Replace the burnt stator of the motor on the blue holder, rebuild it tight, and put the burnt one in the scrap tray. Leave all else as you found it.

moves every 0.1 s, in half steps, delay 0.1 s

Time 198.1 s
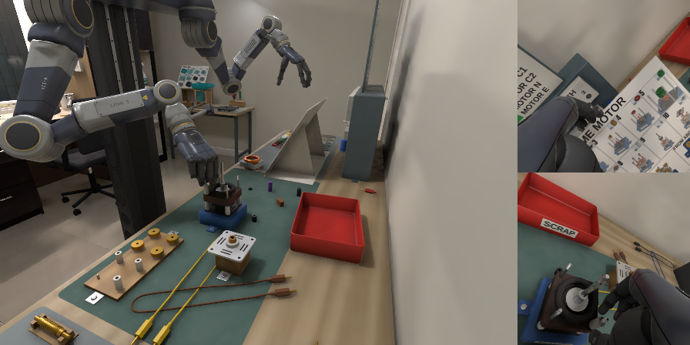C523 R468573403500600500573500432010t515529624i515564626m506543574r490540566l479539560e379541388 L534518520500600500419500558096t515512623i521394624m504394625r487393622l472396602e467521565

R496500499t500504500i500494500
Rt500504500i501494500
Rt500504500i500498499
Rt500501500i501495499
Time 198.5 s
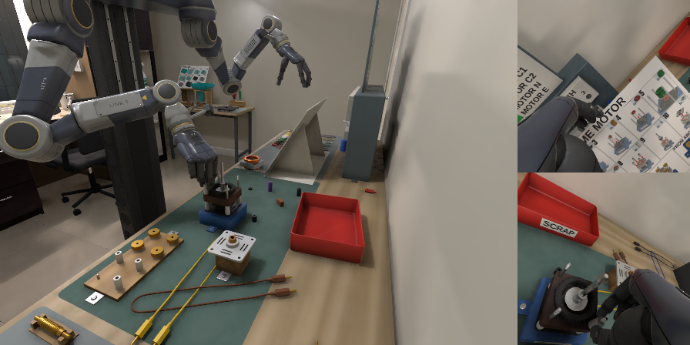C523 R468573402500600500573500432001t515534625i516558627m506543574r490540566l479539560e379541388 L534518520500600500419500558096t515512623i521394624m504394625r487393622l472396602e467521565

Rt501505498i502491497m500500499r500500499l500500499
Rt501509497i502486496m500500497r500500497l500500497
Rt501511496i502485495l501500497
R497494501m500500497r500500497
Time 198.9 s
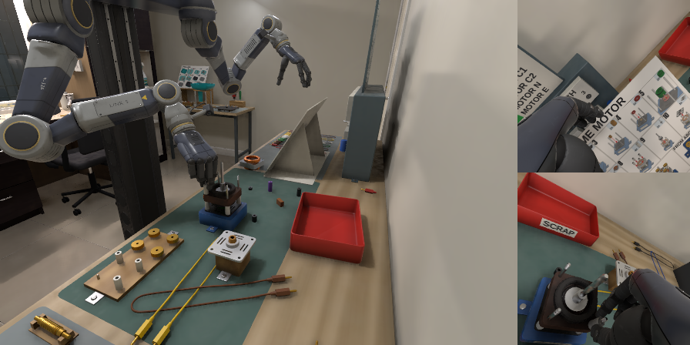C523 R468573402500600500573500432000t515535624i516557626m506543573r490540565l479539559e379541387 L534518520500600500419500558096t515512623i521394624m504394625r487393622l472396602e467521565

R496472501m500500497r500500497l501501497
R496448501m500500497r500500497
R497434501m500500497r500500497l500500498
R493432496m500500497r500500497l500500498
